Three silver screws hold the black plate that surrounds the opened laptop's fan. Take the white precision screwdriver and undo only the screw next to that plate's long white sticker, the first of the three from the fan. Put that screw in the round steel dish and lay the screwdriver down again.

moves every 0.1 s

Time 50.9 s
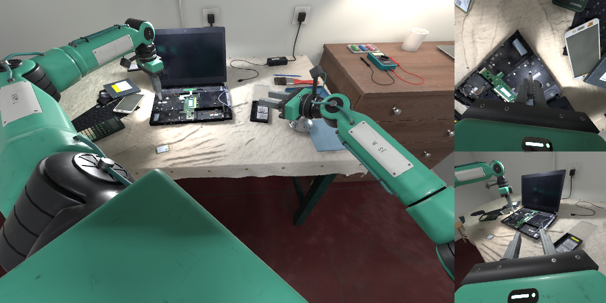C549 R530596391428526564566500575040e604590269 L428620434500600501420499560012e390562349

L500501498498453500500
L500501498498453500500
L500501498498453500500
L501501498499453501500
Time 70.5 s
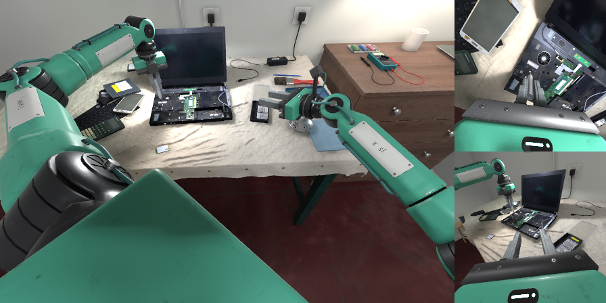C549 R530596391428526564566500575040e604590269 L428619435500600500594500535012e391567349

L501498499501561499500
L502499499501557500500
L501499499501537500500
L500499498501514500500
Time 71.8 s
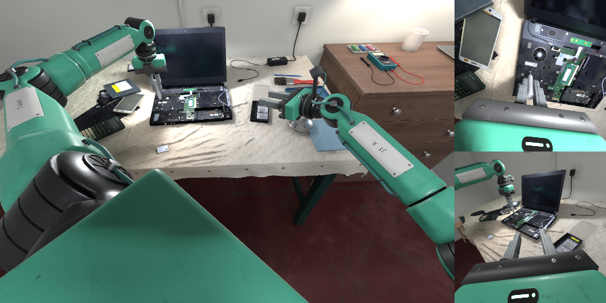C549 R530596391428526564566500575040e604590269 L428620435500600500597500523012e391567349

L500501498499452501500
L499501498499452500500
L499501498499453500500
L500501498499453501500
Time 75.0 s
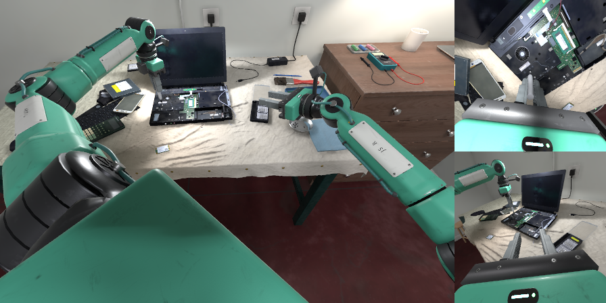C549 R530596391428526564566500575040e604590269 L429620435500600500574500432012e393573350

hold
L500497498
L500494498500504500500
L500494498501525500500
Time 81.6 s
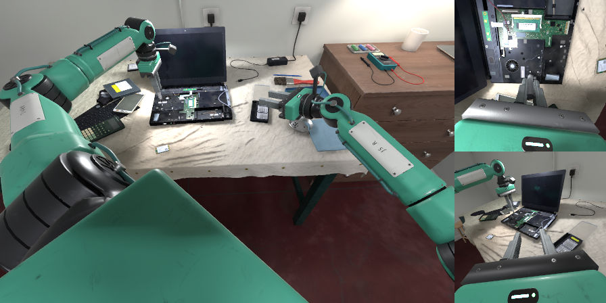C549 R530596391428526564566500575040e604590269 L429619435500600501504501400012e391571349

L501501499498453501500
L500501499499452500500
L500501498500454500500
L500501498500470500500
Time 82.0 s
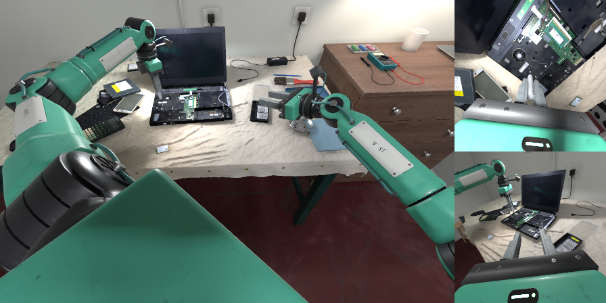C549 R530596391428526564566500575040e604590269 L429619435500600500566500425012e393573349

hold
hold
L500501498500500500500
hold
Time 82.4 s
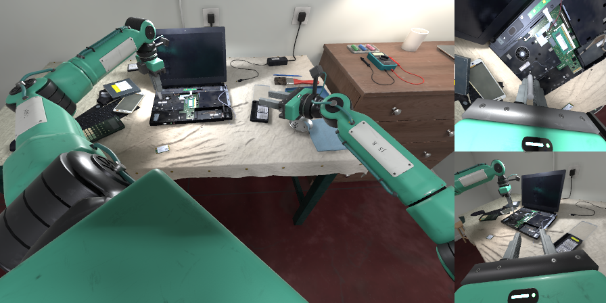C549 R530596391428526564566500575040e604590269 L429619435500600500574500433012e393574349

hold
L500498498
L500495498500505500500
L500495498500526499500
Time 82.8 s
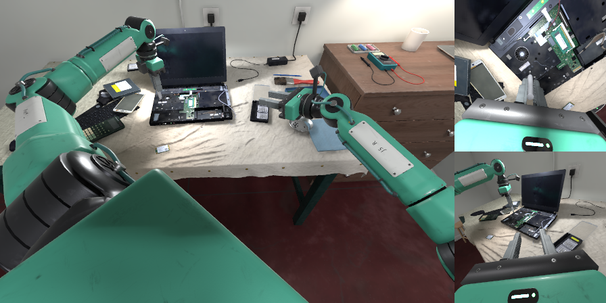C549 R530596391428526564566500575040e604589269 L429619435500600500569500428012e393573349

L500496497501548499500
L501498498501558500500
L500498498501561500500
L500499498501561499500
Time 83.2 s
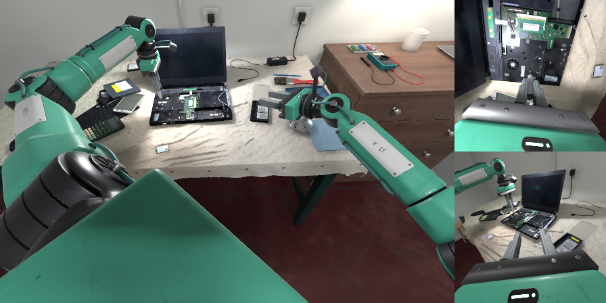C549 R530596391428526564566500575040e604589269 L429618435500600500492500400012e393572349

L499498498501562499500
L499498497501561499500
L499498497502560499500
L500499497502562500500
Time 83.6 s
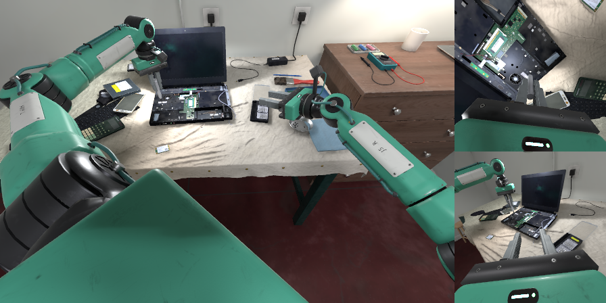C549 R530596391428526564566500575040e604589269 L429618434500600500417501444012e392570349

L499499498501561500500
L499499498501562500500
L499498499501561499500
L499498499501561499500
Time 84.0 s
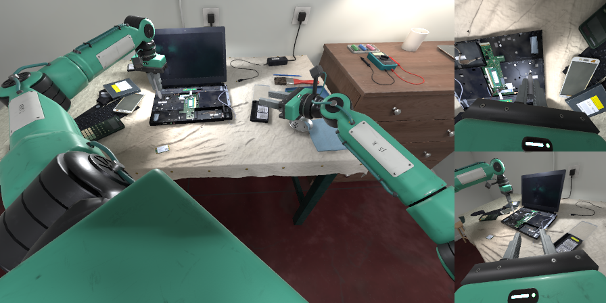C549 R530596391428526564566500575040e604589269 L429618435500600500405501530012e391570349

L499499499501561499500
L499499498502562500500
L500498498502561500500
L499498498502561499500
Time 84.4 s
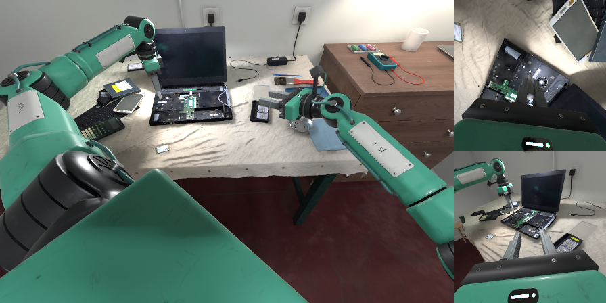C549 R530596391428526564566500575040e604589269 L429618435500600500465500594012e391569349

L500498499501561499500e502500501
L500498500501561500500
L500498499502562500500
L500499499502562499500
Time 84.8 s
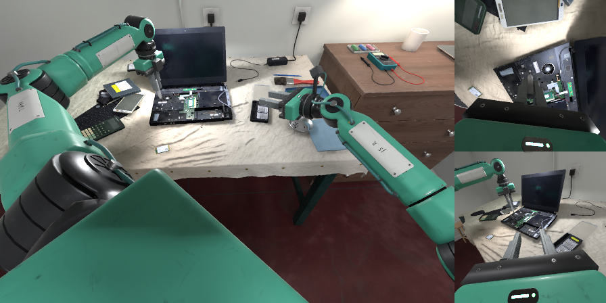C549 R530596391428526564566500575040e604590269 L428619435500600500551500586012e391568349

L500499499501561499500
L501498499501562500500
L501499498502561500500
L501499498502562499500
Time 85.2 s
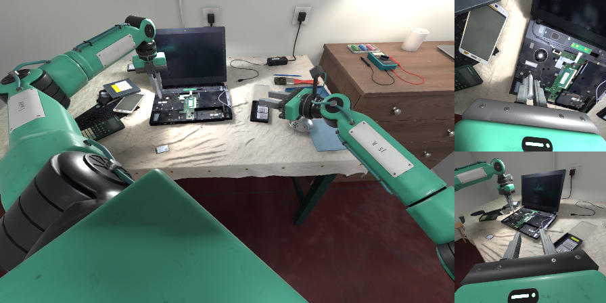C549 R530596391428526564566500575040e604590269 L429619435500600500599500514012e392568349

L500499499501557499500
L500498499501536500500
L500499499500514500500
hold
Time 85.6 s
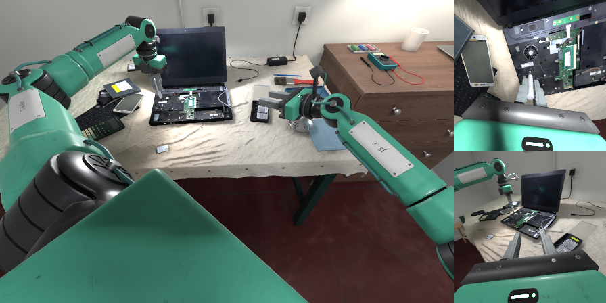C549 R530596391428526564566500575040e604590269 L429619435500600500596500470012e392568350

hold
L500498498
hold
hold
L500498497
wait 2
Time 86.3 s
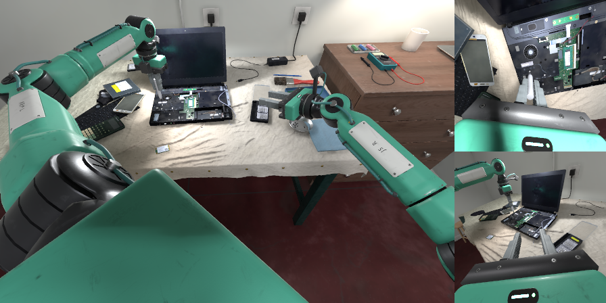C549 R530596391428526564566500575040e604590269 L429619435500600500596500471012e392568350

hold
L500498499
L499498500
hold
hold
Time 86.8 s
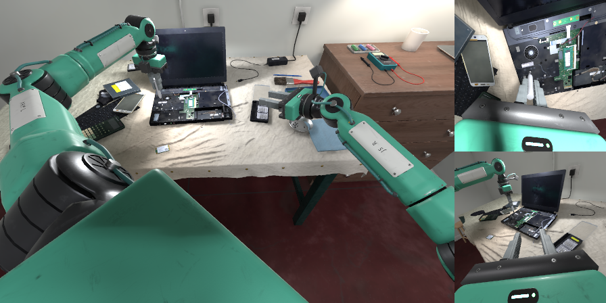C549 R530596391428526564566500575040e604590269 L429618435500600500596500471012e392569350

hold
L500499498
L500500498
L500500497500490500500
L499500497500471500500
L499500497500458500500
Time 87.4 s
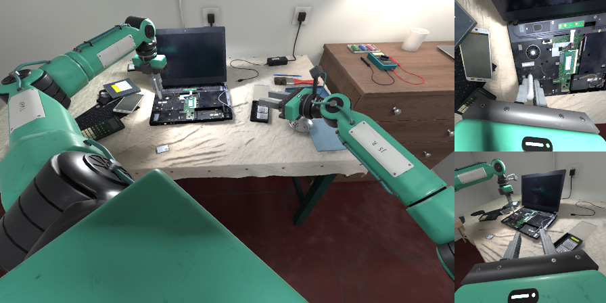C549 R530596391428526564566500575040e604590269 L429619435500600500599500489012e392568349

L500500498500454501500
L500500498499453501500
L499500498499452500500
L499501498499452500500
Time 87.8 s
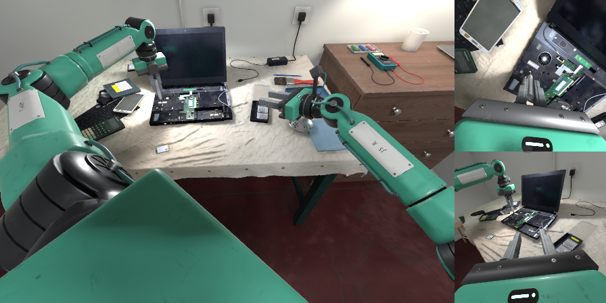C549 R530596391428526564566500575040e604590269 L428620435500600500583500555012e391568349

L499501498499453500500
L500501498499453501500
L500501497499454501500
L500501497499454501500
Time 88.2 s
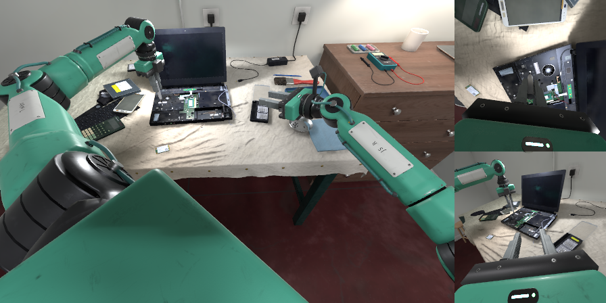C549 R530596391428526564566500575040e604590269 L428620435500600500530500596012e391569349

L500501497499452500500
L500501497499452500500
L500501497499453500500
L500501497499453500500
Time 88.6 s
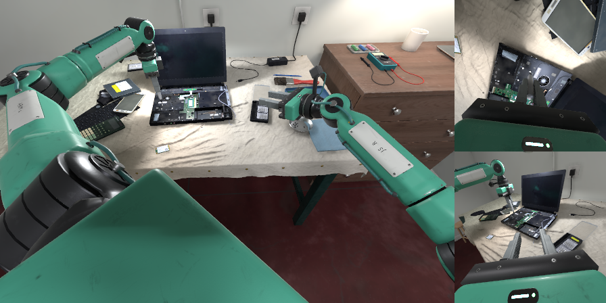C549 R530596391428526564566500575040e604590269 L428619435500600501460500592012e391569349

L500501498498454500500
L500501498498453500500
L501501497499453501500
L501501497499453501500
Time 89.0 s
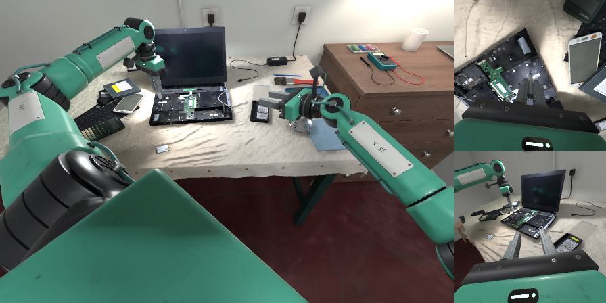C549 R530596391428526564566500575040e604590269 L428619435500600500411500546012e391570349

L500501497499453500500
L501501497499453500500
L501501497499452500500
L500501498498453500500
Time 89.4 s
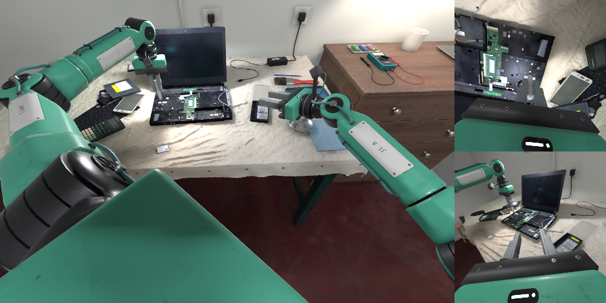C549 R530596391428526564566500575040e604590269 L429620434500600501402500478012e391570349

L500501499498453500500
L500501498499453500500
L500501498499453500500
L500501498499453500500
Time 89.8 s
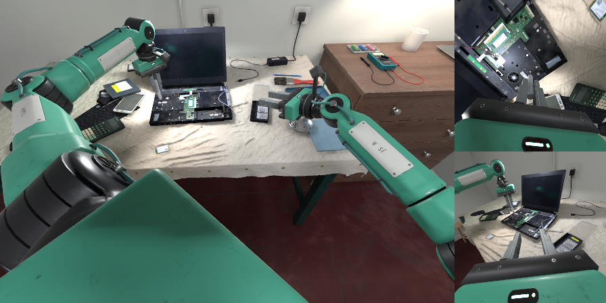C549 R530596391428526564566500575040e604590269 L429620435501600500439501421012e392572349

L501501499499453501500
L501501499499453501500
L500501499499453500500
L500501499499453500500
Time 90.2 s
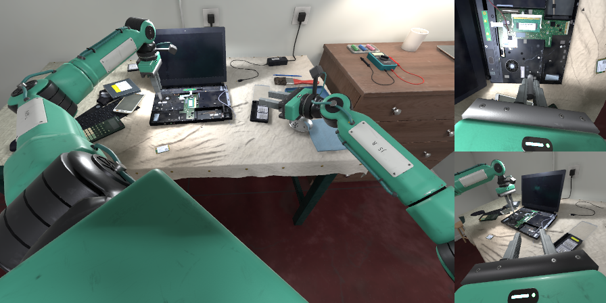C549 R530596391428526564566500575040e604590269 L429620435500600500504500400012e393575349

L500501499499453501500
L500501499499453501500
L499501498500454500500
L500501498500470500500
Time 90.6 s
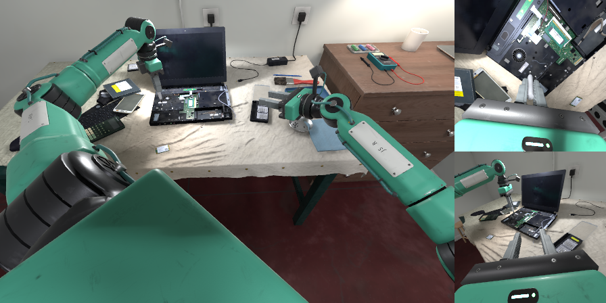C549 R530596391428526564566500575040e604590269 L429620435500600500566500425012e394577349

L500501498500488500500
hold
hold
L500499498
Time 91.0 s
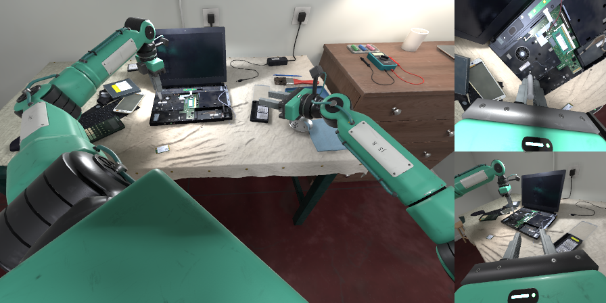C549 R530596391428526564566500575040e604590269 L429620435500600500574500433012e394578349

R499499500 L500496498
R498499500 L500491498
R498499500 L501486498500503500500
R499500500 L506482496500512500500
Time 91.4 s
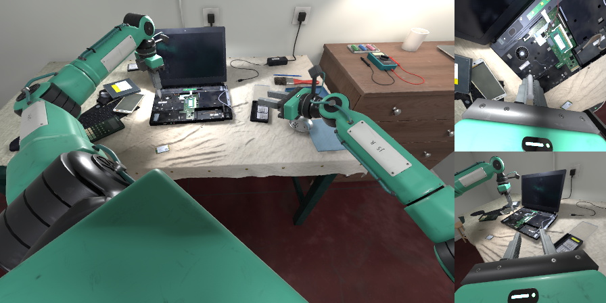C549 R529596392428526564566500575040e603590269 L429616435500600500572500430012e394577350

R499500500 L512480493501523500500
R498500500 L518477490501535500500
R498499500 L524474489500542500500
R498499500 L532478487500546500500e510495509
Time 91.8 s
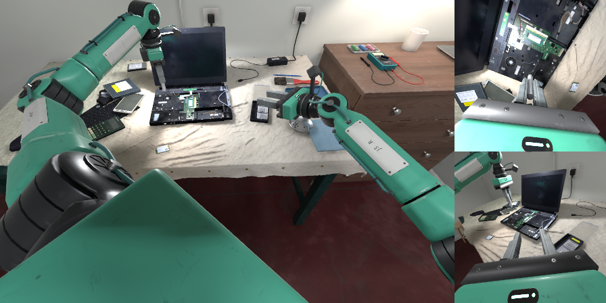C549 R529597392428526564566500575040e602590270 L438607432500600500527500404012e396575351

R498499500 L538485485500547499500e510497508
R498499500 L542491483501546499500e513501510
R498500500 L546494483500546499500e517505511
R498500500 L548495482500546500500e519504512
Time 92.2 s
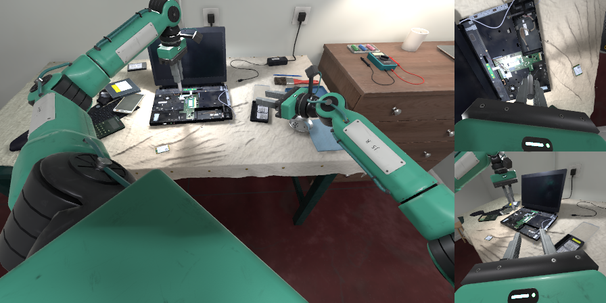C549 R528597393428526564566500575040e601590271 L457604425500600499460499408012e400574355

R498500500 L547494482500546499500e519502512
R498499500 L547494481501546498500e520503512
R499499500 L546494482501546497500e521503512
R498499501 L547495482500546494500e523505512
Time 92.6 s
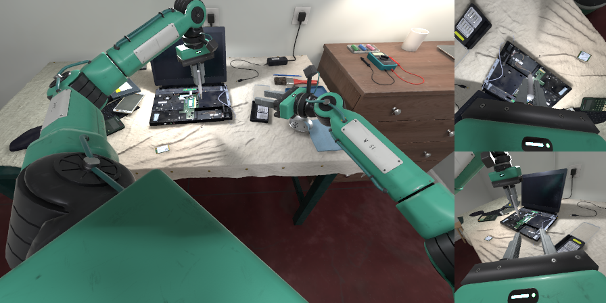C549 R527597394428526564566500575040e600590271 L477602418502600499411501454012e408575360

L548495482500546492500e524508511
R498500500 L548496482499545490500e522504510
R498500500 L547495481499544489500e523500511
R498499500 L547494481499545489500
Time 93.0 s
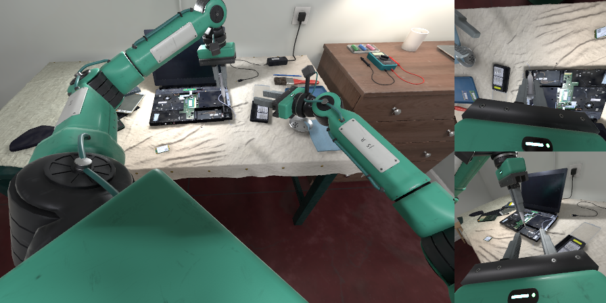C549 R526598395428526564566500575040e599590272 L497601411513599493403515518012e417576364

R498499500 L546494480500543490500e530504511
R498499500 L544493478500538491500e529499511
L539492479499529493500e526498509
R499499499 L529492481499517496500
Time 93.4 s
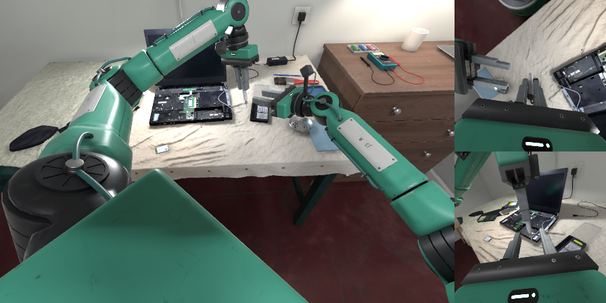C549 R525598395428526564566500575040e598590272 L515598403519597483426525562012e428576368

R499499500 L520493484500507498500
L509496490500502499500e506498502
L503498496
hold
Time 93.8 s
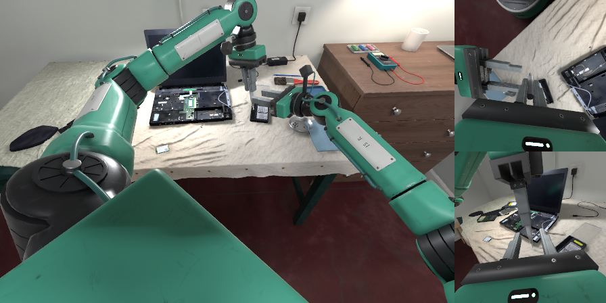C549 R525598395428526564566500575040e597590273 L519597400519597482429526565012e431576369

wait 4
L499499499
hold
L500499499
hold
hold
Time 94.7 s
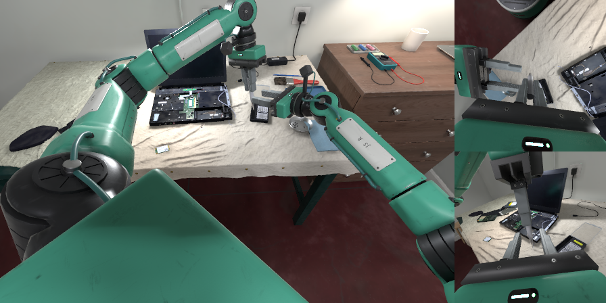C549 R525598395428526564566500575040e597590273 L518598400519597482428526565012e431576369

R497500501
R492502504
R488504507500501500500
R487505508
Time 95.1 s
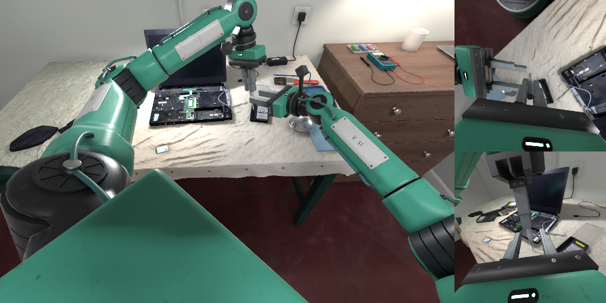C549 R522600398428526564567500575040e594590275 L518598400519597482428526565012e431576369

R489504506
R493502503
R497500501
hold
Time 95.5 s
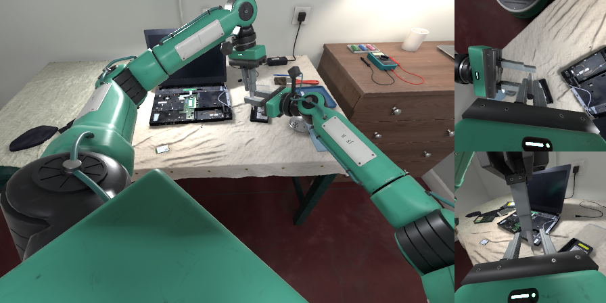C549 R519601400428526565567500574040e590591276 L519598400519597482428526565012e431576369

R500498499501500499500
R501498498501500499460
hold
R500499498
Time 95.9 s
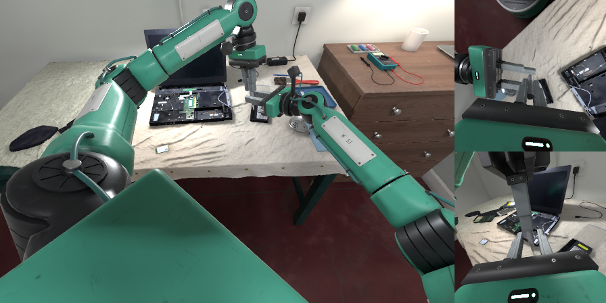C549 R519601400428526565567499574020e590591276 L519598400519597482428526565012e431576369

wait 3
R500499498500500500500
hold
L500498499
hold
hold
L500498498501500500528
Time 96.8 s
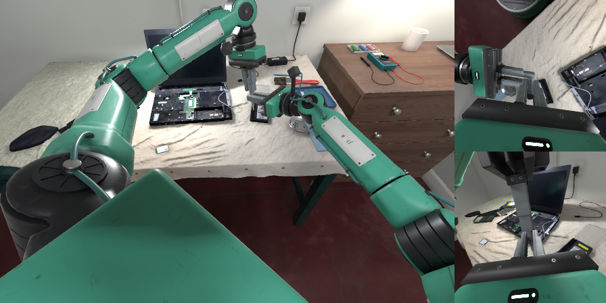C549 R519601400428526565567500574011e590591276 L518598400519597482428526565012e431576369

hold
R500498499 L500498499500500500500
L500499499
L499492500
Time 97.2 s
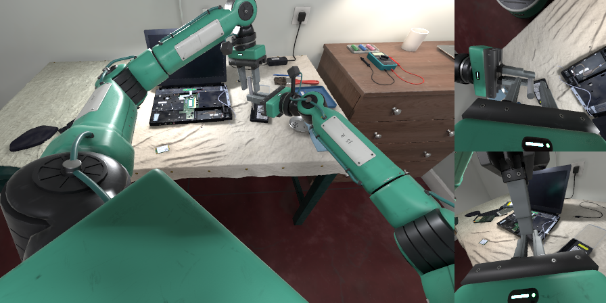C549 R519601400428526565567500574011e590591277 L518598400519597482428526565040e431576369

R500498498 L496480501e501487503
L490469505e496477503
L482464508501500501500e492471502
L471472512502499502500e487478499
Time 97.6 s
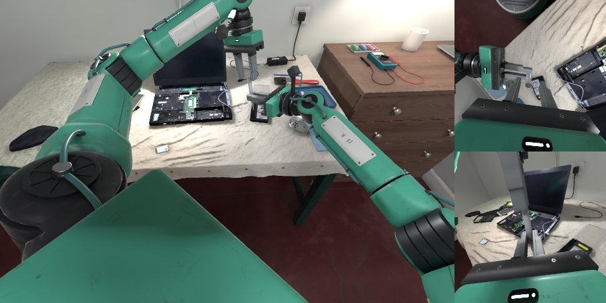C549 R519601400428526565567500574011e590590276 L514587403519597483428525565040e429567370

L460490515502498503500e478490494
R501498495503499498500 L454509517503498503496e469498489
R504496488507498494500 L453518517503498503500
R508493479512496489500 L455521515503498503496
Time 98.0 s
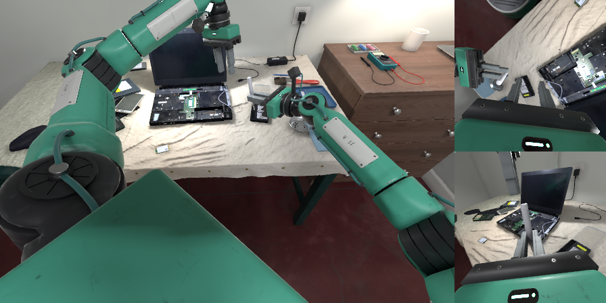C549 R520601398429526565566493575011e593591275 L496588410515598487426520564036e417564366

R511491472516494485500 L455522515503498504500
R511490469519492483500 L456522515503498504497
R511490468520492483500 L455522516503498503500
R511490468519492483500 L455522516503498503496
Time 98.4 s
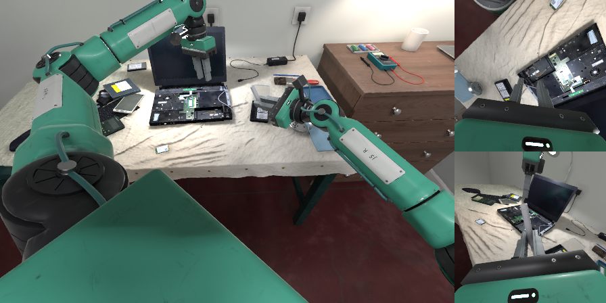C549 R524597386429526565553459574011e605591267 L477598417510599491423514562029e405564360

R512491468519492482500 L455522516503497503500
R512490468520492482500 L455522516503497504496
R511491468520492483500 L455522516504498504500
R511491468519493483500 L455522516504498503497
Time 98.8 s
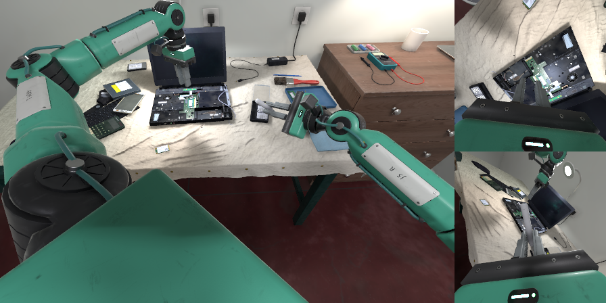C549 R529594373428526565531428562011e616591258 L458608424505600496420507560021e397562354

R511490468519493482500 L455522516503498503500
R511490469519492482500 L457523515503498503497
R511491469519492483500 L460527514503498503500
R511491470519493484500 L465530512
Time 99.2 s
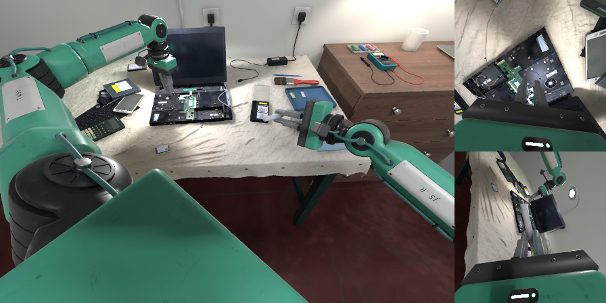C549 R534590361428526565504409541011e625590249 L439618431501600500419501558015e392561351

R510491472517493485500 L473533509
R509493477514494487500 L480530507
R506495483510496491500 L487523504
R504496488507498494500 L492514502
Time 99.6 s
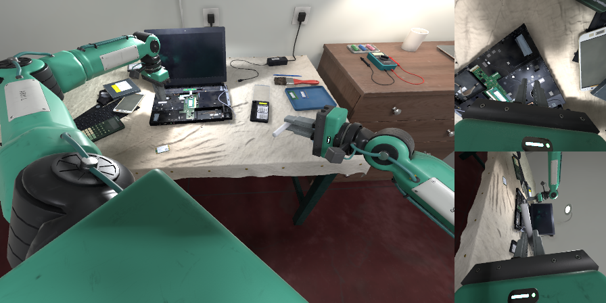C549 R538588351428526565483404520011e631590241 L429631435501600500419501558015e392562350

L496505500
L499500499
hold
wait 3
R500500499 L501498499
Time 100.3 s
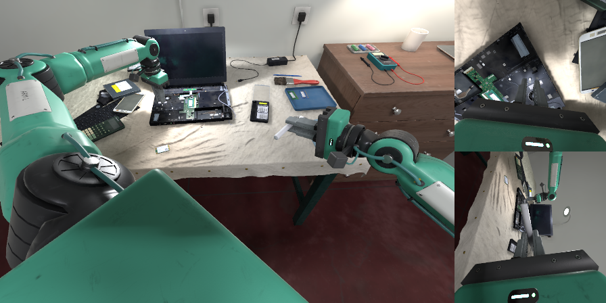C549 R539587350428526565481403517011e631590240 L428633435500600500419500558015e392562350

hold
L501498499
hold
hold
L500499498
